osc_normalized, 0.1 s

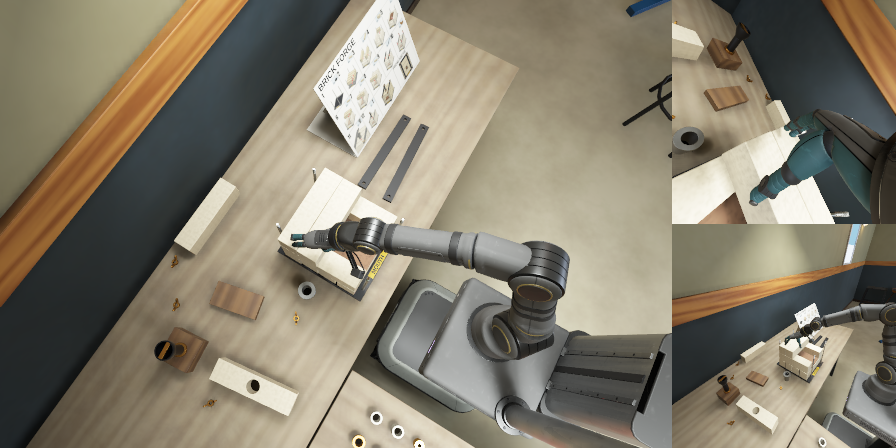R 562 64 234, 14 -5 -99, 91 41 10, 81, tips 13 -10 103, 18 89 104, 3 89 105. Base. Camera 402 235 1243, 14 -23 -96, -86 -51 0

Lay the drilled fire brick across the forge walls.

[-0.014, 0.137, -0.045, -0.013, 0.003, 0.105, -1.00, 0.000, 0.000, 0.000, 0.000, 0.000, 0.000, 0.000, 0.000, 0.000, 0.000, 0.000, 0.000]
